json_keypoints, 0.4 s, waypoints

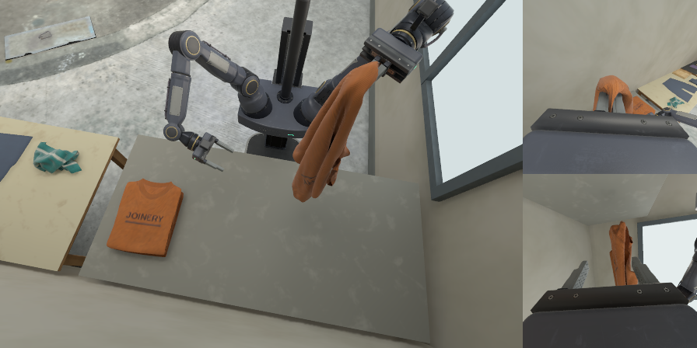R 477 -201 1154, 23 93 -30, -97 24 0, 80. L 489 135 1656, 78 -57 -24, -59 -81 0, 4. Base. Camera 893 -28 2069, -38 -2 -92, -16 99 4
{"right": {"points": [449.8, -312.1, 1190.7, 525.5, -212.9, 1154.1, 428.2, -189.1, 1154.2]}, "left": {"points": [395.3, 203.6, 1685.6, 481.9, 125.1, 1656.3, 496.0, 144.2, 1656.3]}, "base": [0.0, 0.0, 0.000]}

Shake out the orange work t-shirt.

{"right": {"points": [450.5, -312.6, 1190.7, 526.0, -213.5, 1153.7, 428.8, -189.8, 1153.9]}, "left": {"points": [395.4, 203.4, 1685.7, 483.3, 126.4, 1656.5, 495.1, 142.6, 1656.4]}, "base": [0.1, 0.0, 0.000]}
